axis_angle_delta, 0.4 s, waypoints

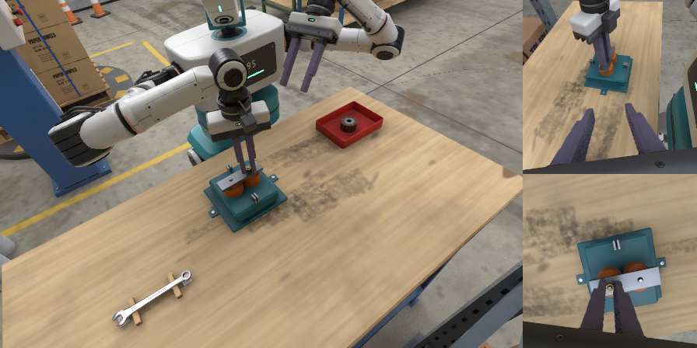R 361 -176 979, 0 0 -100, -41 -91 0, 13. L 296 40 1087, 18 -63 -75, -96 -28 0, 52. Camera 805 -408 1488, -58 35 -74, 60 79 -10

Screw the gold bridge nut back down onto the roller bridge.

right position: 0.0 0.0 0.0; rotation: 0.00 0.00 -1.00 51.9; gripper: 0.0
left position: 0.0 0.0 0.0
